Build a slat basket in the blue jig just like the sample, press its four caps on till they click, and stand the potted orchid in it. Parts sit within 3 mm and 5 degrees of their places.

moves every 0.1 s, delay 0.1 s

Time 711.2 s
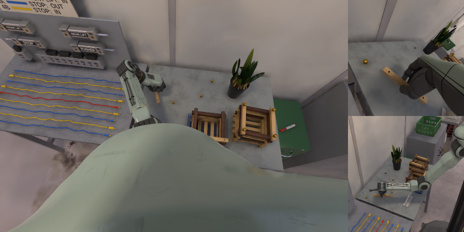C564 R469705394499600500595501532012t521542648i529574648m505573645r486548580e472646302

R540482491500485500500
R544480490500483500500
R547479488500481501500
R549478485499481501500
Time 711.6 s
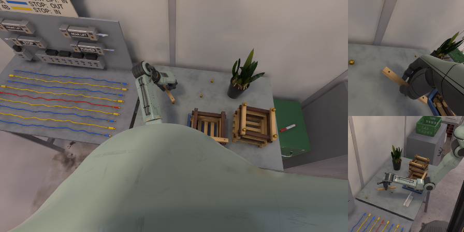C564 R487697390499600499584502554012t521542648i529574648m505573645r486548580e483655290

R547477482499481500500
R545477479500480500500
R542477475500480500500
R540477470499480500500
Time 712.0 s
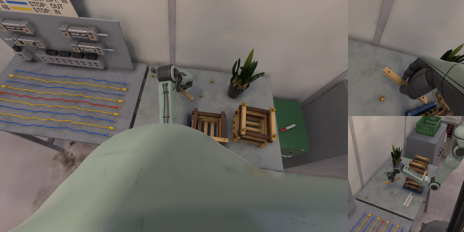C564 R507686381498600498564503577012t521542648i529574648m505573645r486548580e493660278

R538477467499480501500
R536478465499481501500
R533478463499481500500
R531478461499481500500
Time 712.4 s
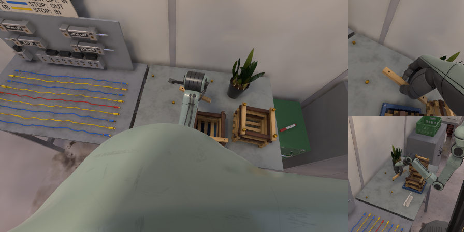C564 R524676367498600497538504593012t521542648i529574648m505573645r486548580e500663269

R531478460498481501500
R529484463498482501500
R526493468498484501500
R518503477498489501500
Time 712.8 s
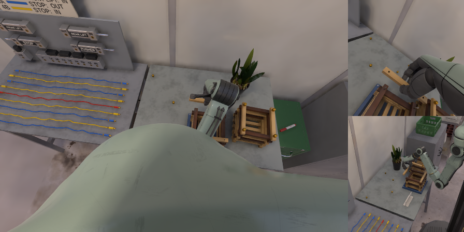C564 R536668352499600496513504599012t521542648i529574648m505573645r486548580e505663264

R509512489499495500500
R502513497499498500500
hold
hold
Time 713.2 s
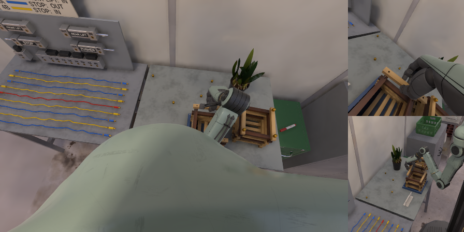C564 R541672345498600495502505600012t521542648i529574648m505573645r486548580e506664261

R500501500
hold
R500500500
hold
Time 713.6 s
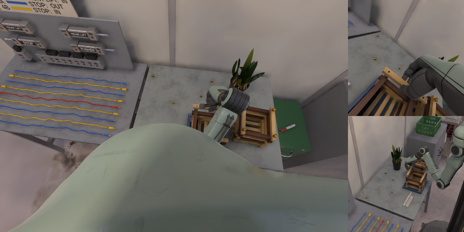C564 R541672345498600495502505600012t521542648i529574648m505573645r486548580e506664261

hold
hold
R501505500499502500500
R501510501498504501500
R501511501498503501500
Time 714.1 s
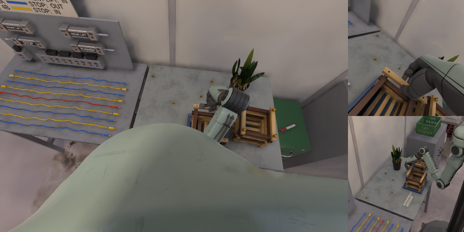C564 R541672345498600495502505600012t521542648i529574648m505573645r486548580e506664261

R501510501499502500500
R500509500
R500507499
R500504499500500500500
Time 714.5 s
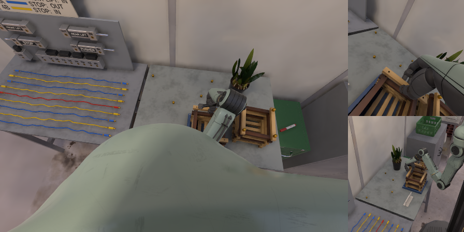C564 R541678346497600492507508599012t521542648i529574648m505573645r486548580e505664260

hold
hold
hold
R500505500
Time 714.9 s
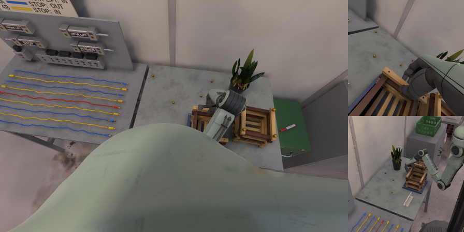C564 R541679346497600492507508599012t521542648i529574648m505573645r486548580e504664259

R500511500
R500511500
R500507500
R500503500
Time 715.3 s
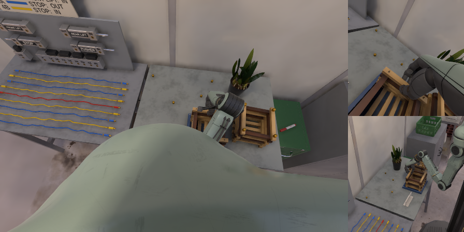C564 R541683346497600492507508599012t521542648i529574648m505573645r486548580e503664258

R500501500
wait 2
Rt500508498i500496499m500496499
Rt501500500i500499500m500499500
Rt500499500i500501500m500501500
Ri500501500
Rt500500499i500501500m500501500
Rt500499500i500502500m500501500
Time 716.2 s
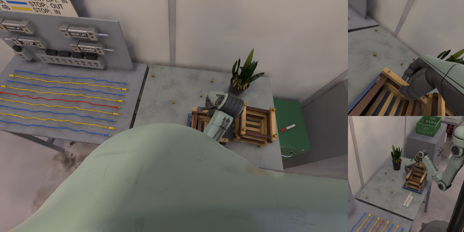C564 R541683346497600492507508599016t522540649i529576648m505574645r486548580e503664257

Rt500498500i500503500m500503500
hold
Rt499498500m500503501
Rt499494500i501502501m501504503
Ri501502501m502504503
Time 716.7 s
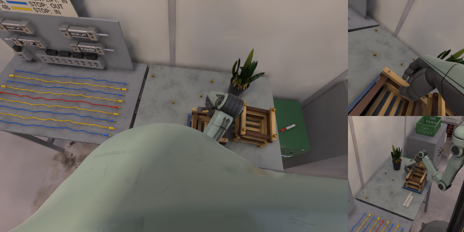C564 R541683346497600492507508599021t521538649i529579648m505577645r486548580e503664257

Rt499495500m502503503
Rt499498500i501500501m502501502
hold
R499492501
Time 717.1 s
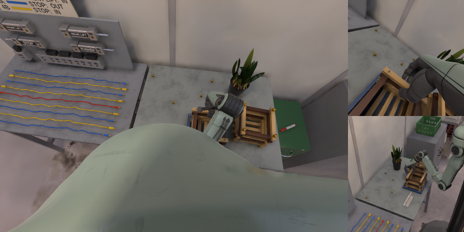C564 R541683346497600492507508599030t520532649i530581649m507581649r486548580e503664257

R499478503
R495478514500499500500
R488492531501498500500
R483507543501498500500
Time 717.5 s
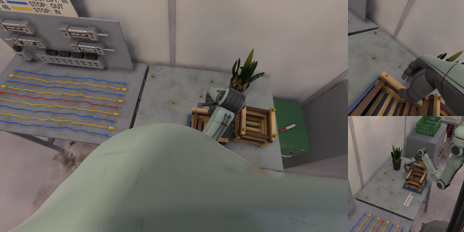C564 R540676348497600493506508600029t520532649i531580650m508581650r486548580e505664262

R481517545502498499500
R478523542503497499500
R472526537503497500500
R466527529503497500500
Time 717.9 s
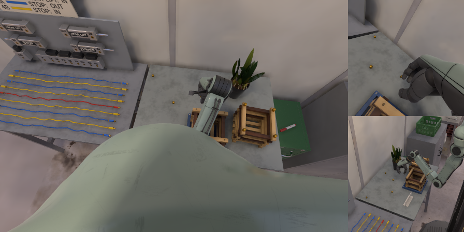C564 R532683367499600494503506600029t520532649i531580650m508581650r486548580e506662269

R460527521503497499500
R455527514503498499500
R452526508503498499500
R454524504503498500500
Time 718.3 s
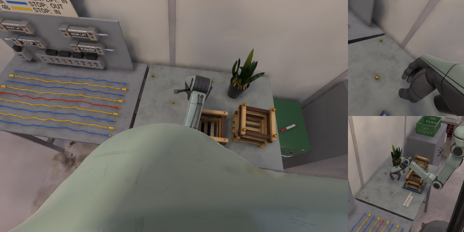C564 R515694377500600496499504600029t520532649i531580650m508581650r486548580e501662270

R460522503503498500500
R472520502
R486518501
R495513500
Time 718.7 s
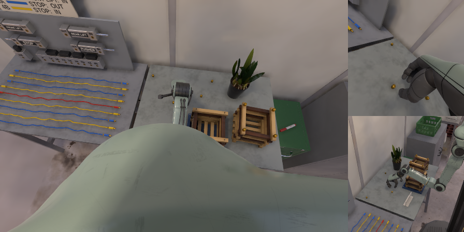C564 R498704379501600499496501600029t520532649i531580650m508581650r486548580e497663266

R499506499
R500501499
hold
R500500500500499500500
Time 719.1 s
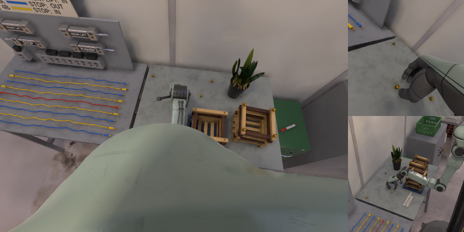C564 R497707379500600500496500600029t520532649i531580650m508581650r486548580e496664264

hold
hold
hold
R498510500t500503500i500497500m500497500
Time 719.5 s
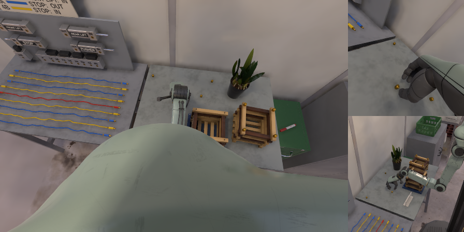C564 R497707379500600500495500600029t520532649i531580650m508581650r486548580e496664265

R495520500t500505500i500495500m500495500
R496522500
R499518500t500504500i500495500m500495500
R500511500t500504500i500495500m500495500
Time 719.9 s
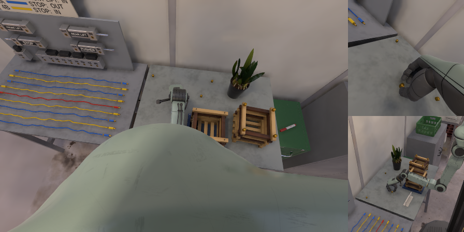C564 R495714379500600499495501600021t520536649i531576650m508577650r486548580e496664264

Ri500495500m500495500
Rt499504500i500495500m500495500
Rt499504500i500495500m500495500
Rt500504500i500495500m500495500
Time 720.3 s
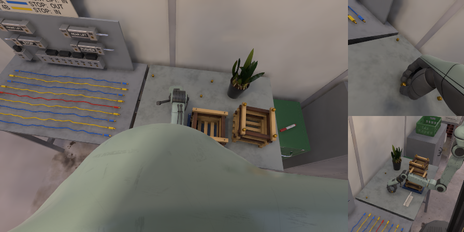C564 R495717379500600500495500600010t520540649i531570650m508570650r486548580e496664264

Rt501500500m500495500
Rt500501500i500498500m500499500
Rt501506499i499497499m500499499r500500499
Rt501512497i499496498m500498498r500500496
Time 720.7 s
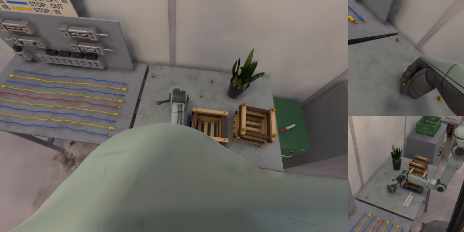C564 R495716379500600500495500600007t519540649i531567651m508567650r486548580e496664264

Rt501513496i499495498m500496498
Ri499494498m500495498r500500496
Rt501512496i499492497m500494497r500500497
R500498500r500500497
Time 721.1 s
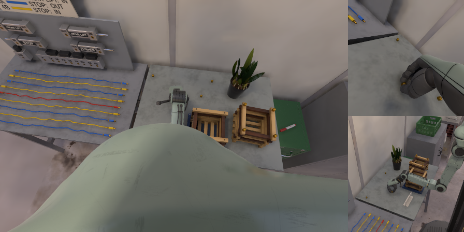C564 R495717379500600500495500600005t519544648i531567650m508567650r486548575e496664264

R500486500t501511497r500500497
R500472500i498493498r500501497
R500459500
R500452500i498494498m499494498r500501497
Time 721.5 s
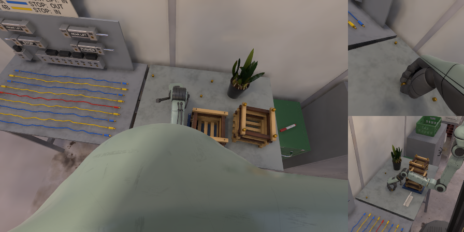C564 R495708379500600500495500600004t519543649i532566650m509567649r486549572e496664264

R500449500
R500449499r500501497
R504450495499501500500
R510453488
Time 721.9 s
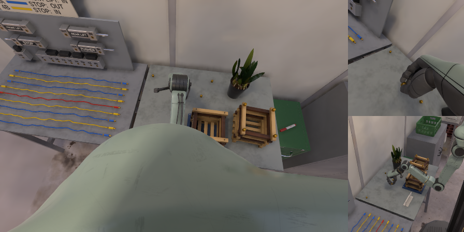C564 R496686379500600501496499600003t519544649i531567650m508566649r486550569e497663269

R519463478499501501500t502512496i498493497m500496498r500501499
R526475468499502501500
R531488462499503500500
R533497460499503500500
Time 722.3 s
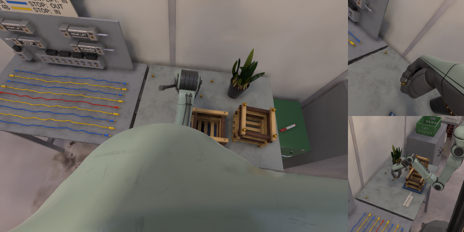C564 R505671368500600501498499600003t519544648i531567650m508566650r486551567e498663268

R533501460499503500500
R533502460499503499500
R533502460499503499500
R533502460499503500500
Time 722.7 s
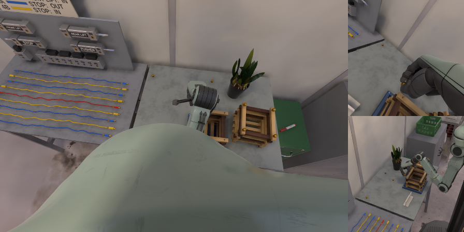C564 R520671350500600501503499600003t519544648i531567650m508566650r486551567e499665256

R533502459
R533503459499502500500
R533502460498503500500
R533502460498503499500
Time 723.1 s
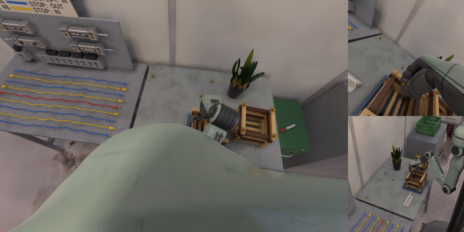C564 R534672333499600501506499600003t519544648i531567650m508566650r486551567e496665247

R533502460499503499500
R532502461499503500500
R530502464499503500500
R525502470
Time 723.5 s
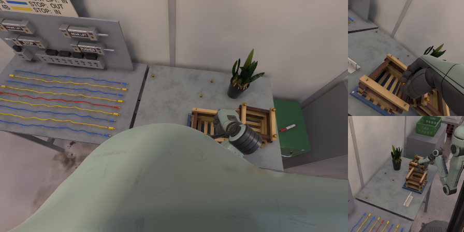C564 R549672316499600501511499599003t519544648i531567650m508566650r486551567e493665245

R518501478498501499500
R512501486498501499500
R506501493
Rt503509498
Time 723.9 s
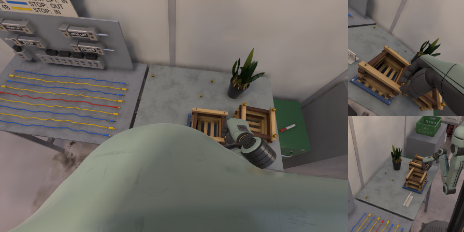C564 R556673307500600500513500599003t519544648i531567650m508566650r486551567e494665245

Rt502507498i498493498m500497499
R500500500
hold
Rt502509498
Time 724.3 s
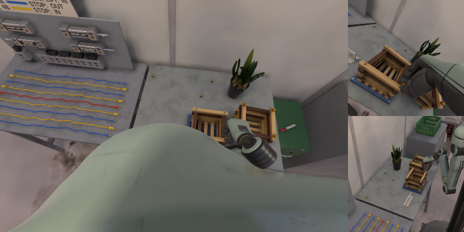C564 R556673307500600500513500599004t519543649i531567650m508566650r486551567e494665245

hold
hold
R500505500
R500509500
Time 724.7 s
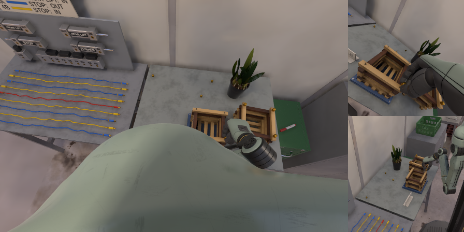C564 R556673307500600500513500599004t519543649i531567650m508566650r486551567e494665245

R500509500
R500506500
R500506500
R500506500
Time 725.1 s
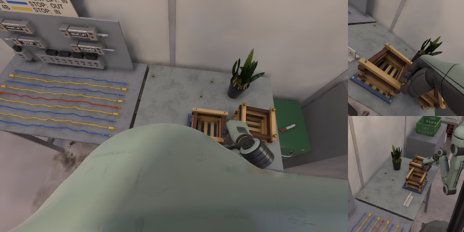C564 R556676307500600499513500599004t519543649i531567650m508566650r486551567e492665244

hold
hold
hold
R500500500t502512496i498492497m500496498
R500501500t502513496i498491497
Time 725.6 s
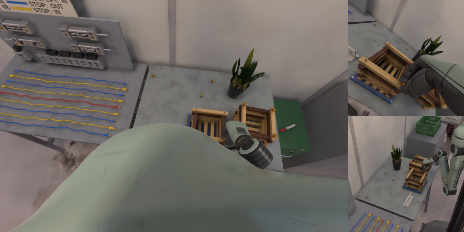C564 R556678307500600500513500599004t519543649i531567650m508566650r486551567e491665244

Rt502514495i498490497m500495498
R500501500
R500503500
R499504500
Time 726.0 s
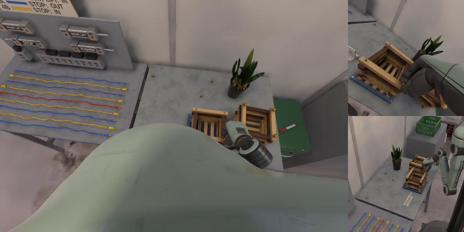C564 R556678307500600500513500599003t519544649i531567651m508566650r486551567e491665244

R499505499t503516495i498490496m499494497
R499507499t503517494i497489495m499493497
R499508499t503519494i497488495m499492497
R499508499
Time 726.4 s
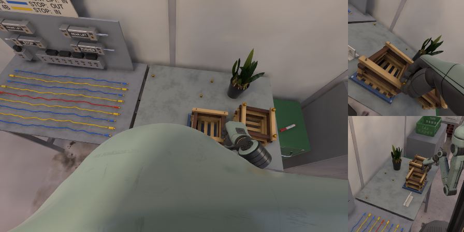C564 R556679307501600500513500599002t519544648i531566650m508565649r486551567e490665244

hold
Rm500494497
hold
hold
R499502499t502510497i499494498m500497499
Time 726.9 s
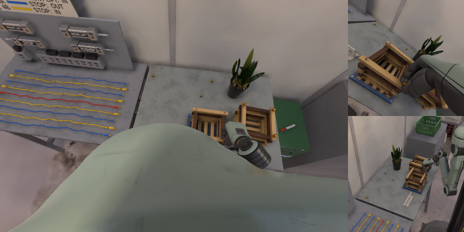C564 R556680307501600500513499599001t519544648i531566650m507565649r486551567e490665244

R499497499t500500499i500499500m500500501
R499497500t500499500i499500500
Rt500499500i499500500m500500499
Ri499501499m500501499
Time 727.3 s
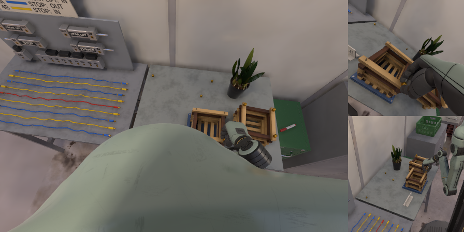C564 R556679307500600500513500599005t519542649i532567651m507566650r486551567e490665243

R500497500t500499500i500501499m500502499
R499490503t500496500i500505499m500505500r500500501
R498483508t501491500i500509500m500511500r500498506
R496484524t501490500i499512500m501513500r500499506
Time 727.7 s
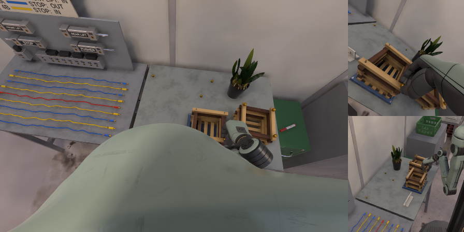C564 R556676308500600500513500599011t519540649i531571650m507570650r486551568e492665244

R494490542r500499506
R493498551m501504500r500499506
R492503553t500499500i500501500r500499506
R492505553r500499505
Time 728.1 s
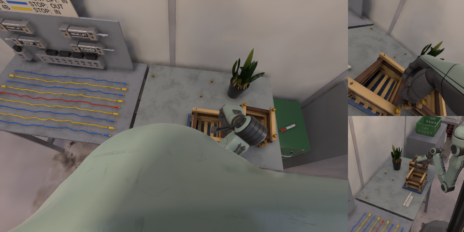C564 R553673323500600499513501599030t519532649i530581650m508581649r486550575e500665250

R492505553
R492506553502501500500
R492506554
R492506553
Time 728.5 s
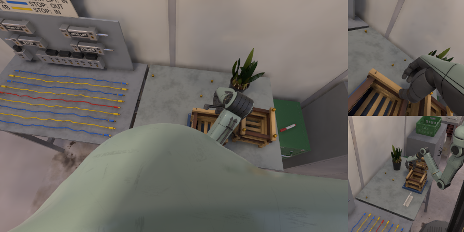C564 R549675350500600499513501599030t519531649i531581650m508581650r486549580e506664260

R491506553
R492506553
R492507552
R493512548
